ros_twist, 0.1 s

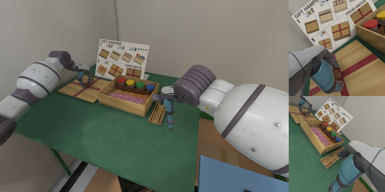R 753 -163 964, 4 1 -100, 93 37 5, 119, tips 21 -14 152, 30 128 154, 6 130 155. L 1009 441 848, -1 0 -100, -99 11 1, 47, tips 21 -26 153, 30 -92 154, 6 -93 154. Base. Camera 312 -190 1376, 77 22 -60, 29 -96 1

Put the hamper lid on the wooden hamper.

right_twist: {linear: {x: 0.000, y: 0.000, z: 0.000}, angular: {x: 0.00, y: 0.00, z: 0.00}}
right_gripper: {position: 0.119}
right_thumb: {thumb_x: 0.000, thumb_y: 0.000, thumb_z: 0.000}
right_index: {index_x: 0.000, index_y: 0.000, index_z: 0.000}
right_middle: {middle_x: 0.000, middle_y: 0.000, middle_z: 0.000}
left_twist: {linear: {x: -0.003, y: -0.007, z: -0.011}, angular: {x: 0.00, y: 0.00, z: 0.00}}
left_gripper: {position: 0.043}
left_thumb: {thumb_x: 0.002, thumb_y: -0.025, thumb_z: -0.002}
left_index: {index_x: -0.002, index_y: 0.012, index_z: -0.002}
left_middle: {middle_x: 0.000, middle_y: 0.000, middle_z: 0.000}
cmd_vel: {linear: {x: 0.000, y: 0.000}, angular: {z: 0.00}}
